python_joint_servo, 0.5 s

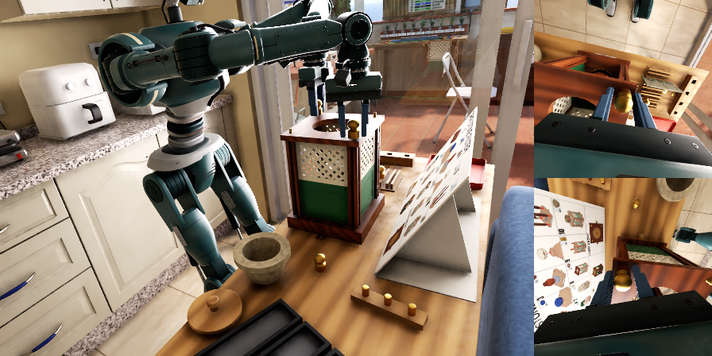R joints 96 14 -93 58 -83 91 -65, 582 -87 282, -1 1 -100, -94 -33 0, 34. L joints 112 26 -109 104 -73 77 71, 425 74 281, 0 0 -100, 3 100 0, 34. Torso joints 440. Base. Camera 826 -792 536, -52 74 -43, 85 52 -12
right.servo_j([1.677, 0.238, -1.630, 1.009, -1.457, 1.596, -1.139])
right.gripper.move(0.034)
left.servo_j([1.952, 0.458, -1.900, 1.814, -1.269, 1.348, 1.237])
left.gripper.move(0.034)
torso.move(0.440)
base.move(0.000, 0.000, 0.000)

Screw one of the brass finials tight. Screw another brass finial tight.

right.servo_j([1.661, 0.231, -1.601, 1.000, -1.487, 1.616, -2.258])
left.servo_j([2.037, 0.428, -2.007, 1.815, -1.198, 1.263, 2.332])
torso.move(0.441)
